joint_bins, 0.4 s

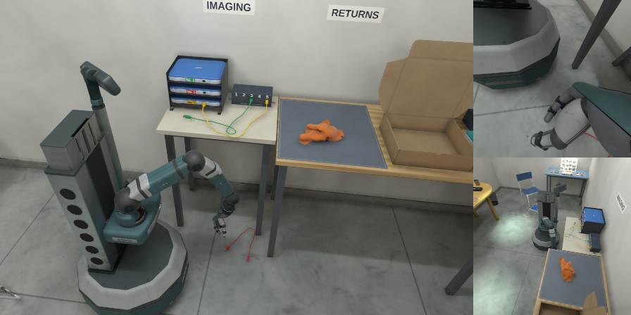R joints -28 60 94 46 -105, 444 160 265, 16 -57 -80, -72 49 -49, 19, tips 20 6 124, 20 41 116, 6 40 64. Torso joints 163. Base. Camera 628 -952 1740, -7 77 -64, 99 11 2

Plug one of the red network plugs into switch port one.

128 129 128 128 128 51 128 128 128 128 128 128 128 128 128 101 128 128 128
